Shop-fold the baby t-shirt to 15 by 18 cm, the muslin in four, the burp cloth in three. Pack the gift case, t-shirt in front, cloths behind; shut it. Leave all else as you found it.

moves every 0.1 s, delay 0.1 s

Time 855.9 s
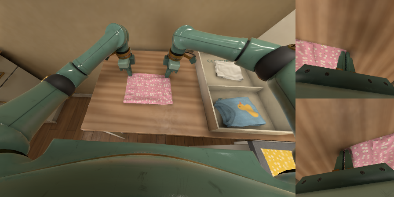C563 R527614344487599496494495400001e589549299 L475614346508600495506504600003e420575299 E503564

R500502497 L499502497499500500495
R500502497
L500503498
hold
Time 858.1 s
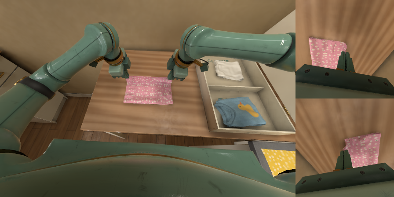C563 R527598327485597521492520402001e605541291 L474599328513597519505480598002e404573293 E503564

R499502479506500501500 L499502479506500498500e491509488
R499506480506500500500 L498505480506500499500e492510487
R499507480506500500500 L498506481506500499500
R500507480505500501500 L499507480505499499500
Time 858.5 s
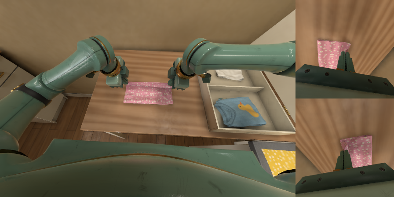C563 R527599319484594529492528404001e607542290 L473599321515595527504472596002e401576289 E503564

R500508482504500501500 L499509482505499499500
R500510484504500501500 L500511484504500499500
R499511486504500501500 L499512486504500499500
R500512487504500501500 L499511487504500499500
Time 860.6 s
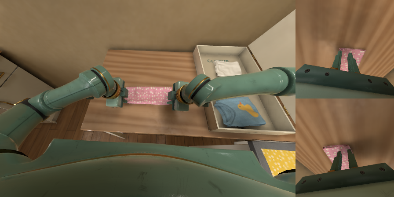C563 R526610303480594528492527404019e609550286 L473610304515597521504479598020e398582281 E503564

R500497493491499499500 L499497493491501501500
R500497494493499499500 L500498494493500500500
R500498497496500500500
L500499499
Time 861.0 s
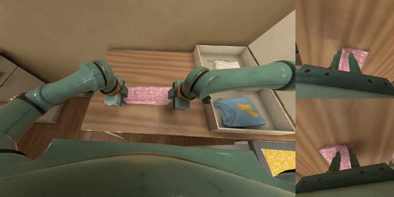C563 R526609300480596517493516402026e609548287 L472609301515598510505489599026e398580283 E503564

R500500499
hold
hold
R499492497495500496500 L500492498496501500500
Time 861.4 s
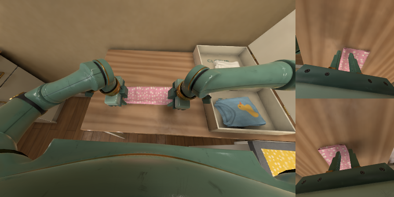C563 R526609300480597517493516402026e609548287 L472609301515598510505489599026e398579283 E503564

R499486497490499492504 L502485497493501499505
R498484505490499491500 L504484505492501497500
R497487513491500492504 L506488514494500496504
R497488518492500493500 L507489519495500497500e508497509
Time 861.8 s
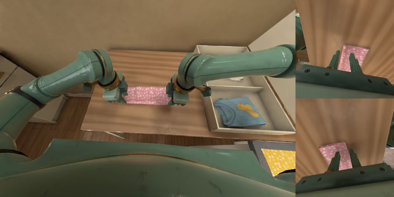C563 R526604301489599505494505400034e604542292 L474604303517599501506498600034e398575287 E503564

R497490520492500493500 L506490521495500497500
R497496523493500493500 L507496524494501497500
R497503526494500492504 L507503527494501497504
R497507528494499492500 L508507529494501498500
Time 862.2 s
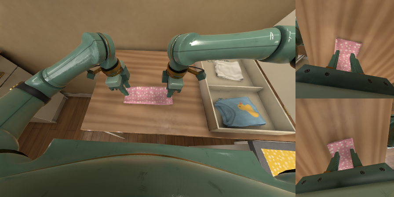C563 R524602311501600493494493400038e593536299 L477602314522597491507507599038e403574291 E503564

R497507527494499493500 L507508527495500498500
R498504517497500495500 L505505517
Le506505500
hold
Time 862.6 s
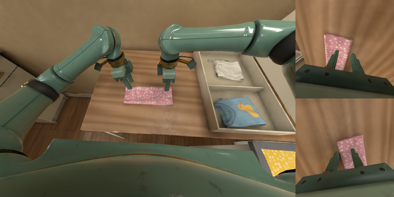C563 R523604319508599487494488401038e585536301 L479604321523596486507512599038e408575293 E503564

R500500499
R500501500 L500501500500500500500
R500506501 L500505500
R501510501500500500496 L501510500500500500496
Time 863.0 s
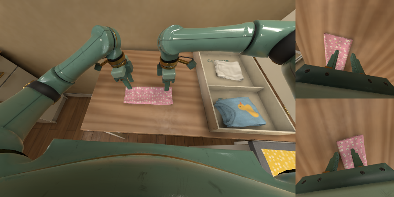C563 R523604319508599488494488401038e585536301 L479604321523596487507512599038e408576293 E503564

R501513502 L501513500
R501512502 L501513500
R500508500 L501508499
hold
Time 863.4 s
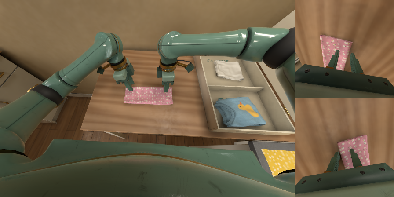C563 R523609320508599487494488401034e585540301 L479610321523596486507512599034e409579291 E503564

hold
R500499500
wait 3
R500502500 L500502500
R500505500 L500505500
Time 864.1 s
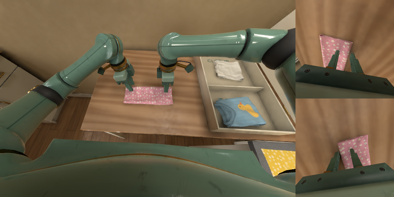C563 R523609320508599488494488401034e585540301 L479610321523596487507512599034e409580291 E503564

R500506499 L500506500
R500506499 L500506499
R500506499 L500506499
R500506499 L500506499
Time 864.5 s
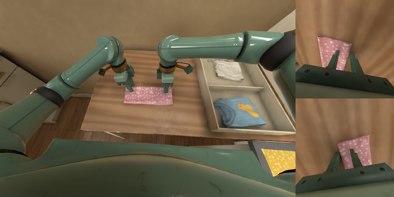C563 R523612320508599487494488401034e585542301 L479612321523596487507512599034e410581289 E503564

hold
R500501500
hold
hold
R500501499499500500496 L500502499499500500496
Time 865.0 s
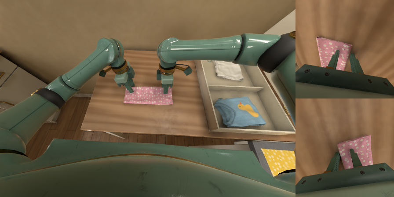C563 R523613320508599488494488401034e585542302 L479613321523596487507511599034e410582289 E503564

R500501498498500500492 L500501498497500500492
R500500497497500500500 L500501497
R500500497497500500493 L500501496497501500493
R500501496497500500500 L500501495496501500500
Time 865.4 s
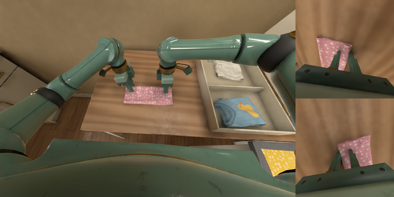C563 R523613319508598485494485401019e584542301 L479613321523596484508514599019e410581290 E503564

R499500497497500501497 L500501496496500500497
R499500496496500501500 L500501496496500500500
R500500497497500500495 L500501496497501501494
R500501496497500500500 L500501495497501501500
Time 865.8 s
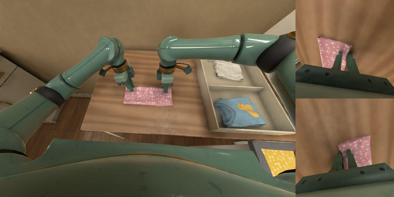C563 R523613318507598480494481402012e584543301 L479613320523595480508519598011e410580290 E503564

R500500497497500500497 L500501496497500500497
R500500496497500500500 L500501496497500500500
R500500497497500500497 L500501496497500500497
R500500497497500500500 L500501496496500500500
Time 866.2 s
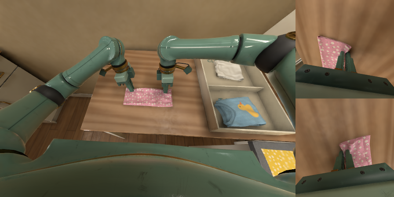C563 R523613318507597477494477403005e584543302 L479614319523594476508522597002e410580291 E503564

R500502497497500500500 L500500497
R501503497497500500500 L500501497497501500500
R501502497 L500501497497501501500
R501502497499500499490
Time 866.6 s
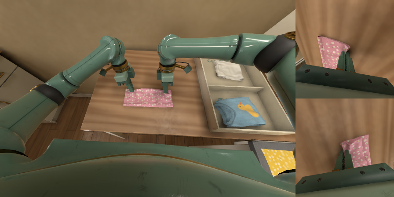C563 R523613317507596473494473404005e583543302 L479613318523594473509526596002e410579291 E503564

R501502498499500499500 L500501497499500500500
hold
L500501499
hold
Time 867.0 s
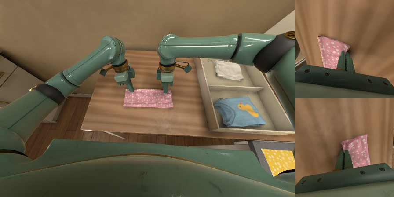C563 R523612316507596472494472404003e583543302 L479613318522593472509527596002e410579292 E503564

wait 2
R502499500502500500500 L500496499500500500500e500501500
R502494499503500500500 L500492498501500500500
R502489498503500500500 L500488498502500500500
R501486497503500499500 L500486498503499500500
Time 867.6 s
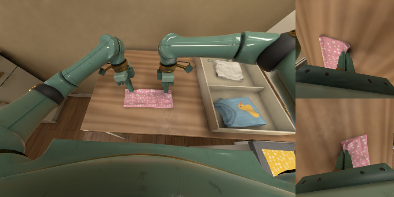C563 R523611316507596474494474404003e584542301 L479611317523594473509526596002e410579292 E503564

R500486495503500499500 L499486496504499500500
R500486494504500499500 L499486494504499499500
R500485493504500499500 L500485493504500498500
R501485492504500498500 L500484492504500498500
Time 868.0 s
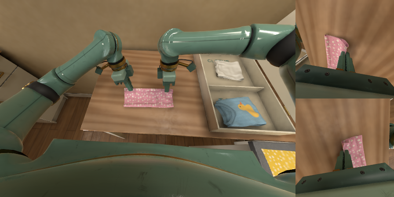C563 R523605314508598479494480402003e586537301 L479606315524595478508520598002e407576292 E503564

R500488491504500498500 L499487492504500499500
R500490490503499499500 L499490491503499499500
R500491490503499499500 L499491491503499499500
R500491490503500499500 L500491491503500499500
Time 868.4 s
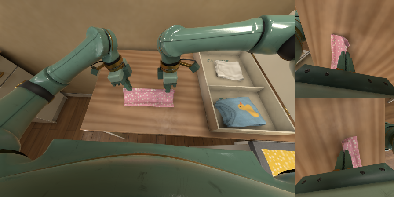C563 R523600310510598486494486401003e587531301 L479600312526595484507514599002e403574292 E503564

R500492490503500499500 L500491491503500499500e497499498
R500492491502500499500 L499491491503500500500e497499498
R500495494501500499500 L499494494e498499499
Le499499500
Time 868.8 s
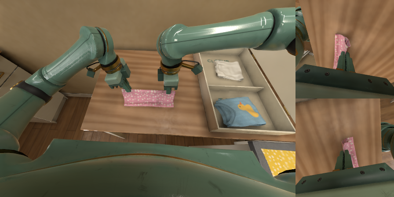C563 R523597307511599489494489401003e587529301 L479597309527596488508510599002e402574291 E503564

hold
L500500500500500500500
hold
R500500500 L500501500
R500505505499500501500 L500505504498500500500
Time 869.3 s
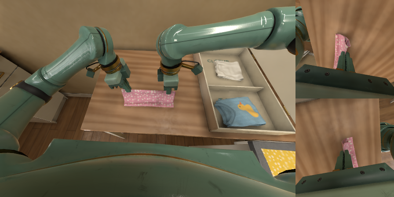C563 R523597307512599489494489401003e587528301 L479597309527596488508510599002e402574291 E503564

R501509510497500501500 L500510509496500501500
R501512512495501501500 L501512511495500502500
R501512512495501501500 L501513511496501502500
R500513510496500502500 L500513510496501501500
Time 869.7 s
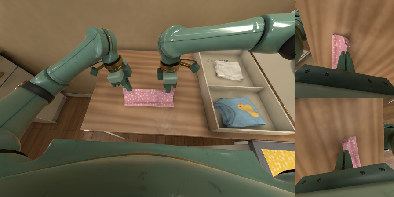C563 R523602311510598482493483402003e586533301 L479602313525595482508517598002e405575292 E503564

R500514509496500502500 L500514509496501501500
R500515508496500501500 L500514508496501501500
R500514508496501501500 L500514508496501502500
R500514506496501501500 L500514506498500502500
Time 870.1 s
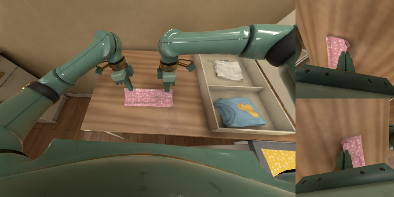C563 R523608315508597476494477403003e585539302 L479608317523594475509523597002e408577293 E503564

R500514505496500501500 L501514505500500502511
R500508502 L500509502503500502500
R500502500499500500500 L500502501505499501519
L500498500507499501500e499506496
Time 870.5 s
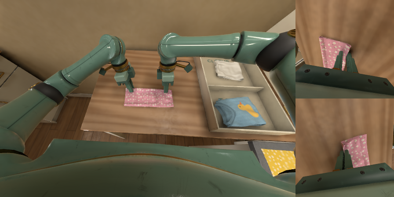C563 R523612316507596473494473404003e583542302 L479612318521595477509522597026e410578292 E503564

L501498500507499500513
L501499501507499500500
L500498501506499501500
hold
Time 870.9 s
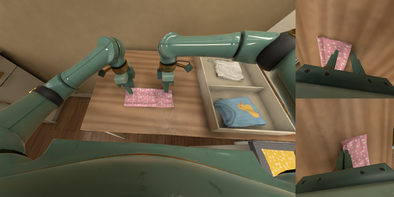C563 R523611316507596472494473404003e583542302 L479611318520597488507511599040e409580290 E503564

hold
hold
L500502499501500500500
L501504499502500500500
L501505499503500500500
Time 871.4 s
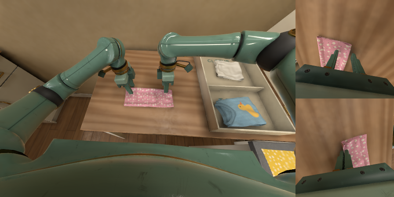C563 R523611316507596472494473404003e583542302 L479611318520597489506510599040e409580290 E503564

L500505499503500499500
L500505498
L500505499502500500500
hold
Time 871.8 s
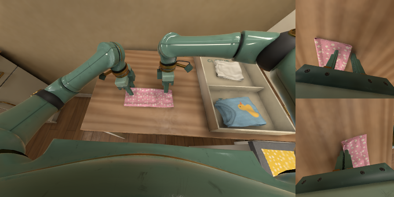C563 R523611316507596472494473404003e583542302 L480614318521598493506506600040e409583288 E503564

hold
L500503499500500500500
R500500500
hold
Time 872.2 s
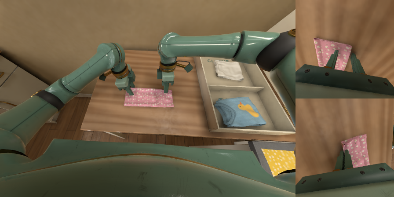C563 R523611316507596472494473404003e583542302 L480614318520598494506504600040e409583288 E503564

L500503499499500500496
L500503498
L500503498499500500495
L500503497
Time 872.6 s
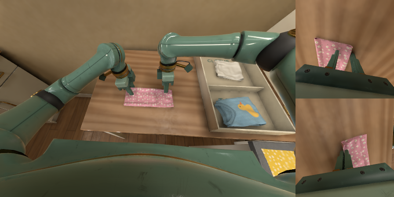C563 R523611316507596472494473404003e583542302 L480614318521598494506505600032e409583288 E503564

L500503497499500500493
hold
L500503498499500500497
L500503497
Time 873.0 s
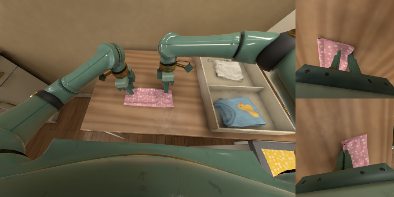C563 R523611316507596472494473404003e583542302 L480614317521598492506506600022e409583288 E503564

L500503497498500501495
L500503497
L499503497499500500494
L499503497499501500500
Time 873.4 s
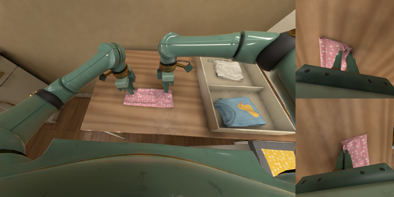C563 R523611316507596472494473404003e583542302 L480614317520597490506508599012e408582288 E503564

L499503497499501500497
L500503497
L500503497499500500497
L499503497498500501500
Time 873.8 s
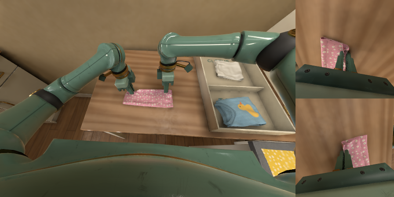C563 R523611316507596472494473404003e583542302 L480613316521597490507509599005e408582288 E503564

L499503497
L499503497499500500500
L499503497499500500500
L499503498499500500490
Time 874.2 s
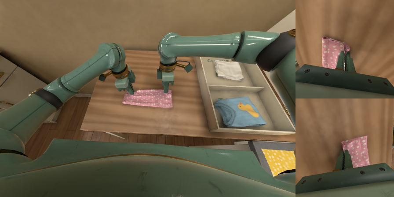C563 R523611316507596472494473404003e583542302 L480613315520597488507511599005e408582288 E503564

hold
hold
R500492498502500500500 L499496498
R500484496504500499500 L499488497
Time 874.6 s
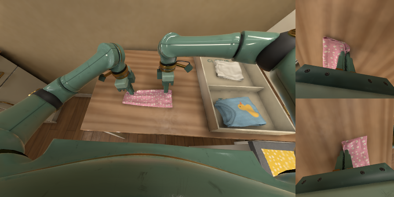C563 R523611316507596472494473404003e583542302 L479613315521597487507511599004e408582288 E503564

R500481493505500499500 L500484496
R500482491504500499500 L500485494e497493503
R500483491504499499500 L499486493501500499500
R499482491504499498500 L499486492
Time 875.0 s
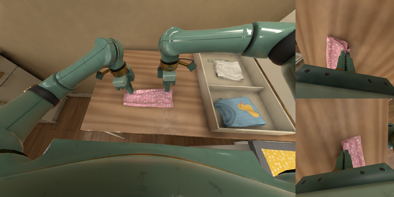C563 R523603313508598480494480402003e586535301 L479607313521597488507511599003e406578290 E503564

R499482489504500498500 L499486491501500499500
R500481488504500498500 L500485491501500498500
R500481487504500499500 L500485491
R499481488504500499500 L500484492501500499500
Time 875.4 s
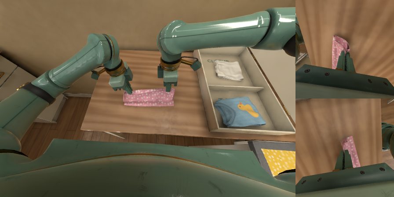C563 R523595309511599487494487401003e587527301 L479601309523597490507509599003e404575291 E503564

R500482493504500498500 L500484496501500499500
R501482498 L501484500500500498500
R501483500502499499500 L501484502
R501484501502499499500 L501484503500499499500e501492506
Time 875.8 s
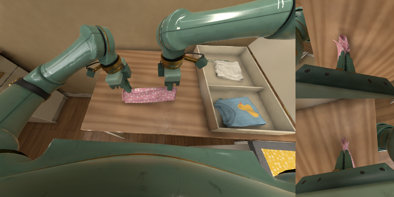C563 R523588307512599491494492401003e587521300 L479595309525596490507508599003e403570294 E503564

R501483501503500499500 L501484503500499499500
R501483501502500499500 L502484503500500498500
R502482504503500499500 L502482505
R503482506 L503481506500500498500
